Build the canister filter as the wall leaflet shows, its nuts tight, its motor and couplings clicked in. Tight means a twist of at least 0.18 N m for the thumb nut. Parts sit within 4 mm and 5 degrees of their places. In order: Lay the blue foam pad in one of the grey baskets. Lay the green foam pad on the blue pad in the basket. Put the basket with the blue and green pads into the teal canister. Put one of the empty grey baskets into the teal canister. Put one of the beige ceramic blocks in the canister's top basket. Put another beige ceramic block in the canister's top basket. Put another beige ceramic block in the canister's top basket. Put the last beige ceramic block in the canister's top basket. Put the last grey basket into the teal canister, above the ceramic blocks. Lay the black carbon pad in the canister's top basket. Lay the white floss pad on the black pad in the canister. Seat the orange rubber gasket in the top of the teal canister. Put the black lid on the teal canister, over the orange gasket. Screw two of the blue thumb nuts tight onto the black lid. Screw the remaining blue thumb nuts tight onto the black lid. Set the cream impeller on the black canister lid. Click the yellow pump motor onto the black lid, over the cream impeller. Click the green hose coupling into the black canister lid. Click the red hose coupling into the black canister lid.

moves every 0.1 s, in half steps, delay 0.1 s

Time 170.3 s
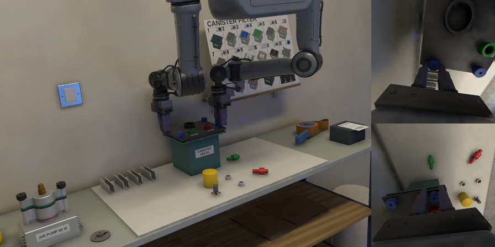C515 R525615648500600500551500414028e605553612 L467615645500600500551500414027e497551565

R470498480 L530500520
R496498491 L507500512
R523500507 L478500494
R540502520 L459500479
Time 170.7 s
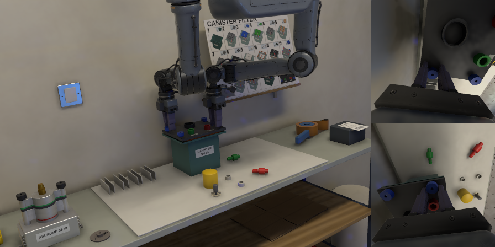C515 R521615644500600501551501414028e604553612 L471615648500600500550500414027e498551566

R531502517 L465500481
R510500510499500498500 L486500491
L498500497
hold
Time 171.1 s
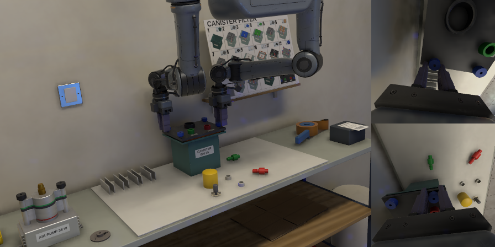C515 R526615648500600500551500414028e606553611 L466615644500600500550500414027e497551565

hold
hold
R488500491 L512498506
R479500486500500500487 L521498511500500500487
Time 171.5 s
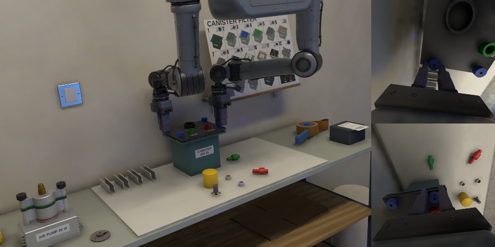C515 R525615647500600500551500414028e605553611 L467615645500600500550500414027e497551565

R484500489 L514500509
R495500496
L501500502
hold
